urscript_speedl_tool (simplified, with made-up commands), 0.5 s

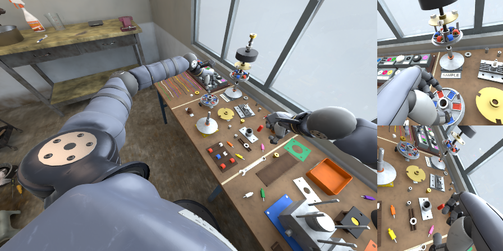R 313 409 280, 0 100 0, 18 0 98, 25, tips 16 19 106, 16 75 108, 6 43 74, -10 40 66, -22 39 59. L 134 454 634, 31 93 -20, -55 0 -84, 25, tips 15 -18 124, 15 -75 125, 7 -43 74, -10 -40 66, -21 -39 59. Base. Head 35 52. Camera 1384, 0 79 62, 100 0 0

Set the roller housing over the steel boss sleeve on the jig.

right: speedl(in_tool([0.000, 0.000, 0.000, 0.00, 0.00, 0.00]), a=5)
right: rq_move(187)
right: set_thumb([0.000, 0.000, 0.000])
right: set_index([0.000, 0.000, 0.000])
right: set_middle([0.000, 0.000, 0.000])
right: set_ring([0.000, 0.000, 0.000])
right: set_little([0.000, 0.000, 0.000])
left: speedl(in_tool([-0.049, -0.037, 0.083, 0.00, -0.01, -0.06]), a=5)
left: rq_move(188)
left: set_thumb([0.000, 0.000, 0.000])
left: set_index([0.000, 0.000, 0.000])
left: set_middle([0.000, 0.000, 0.000])
left: set_ring([0.000, 0.000, 0.000])
left: set_little([0.000, 0.000, 0.000])
set_base([0.000, 0.000, 0.000])
set_head([0.00, 0.00])
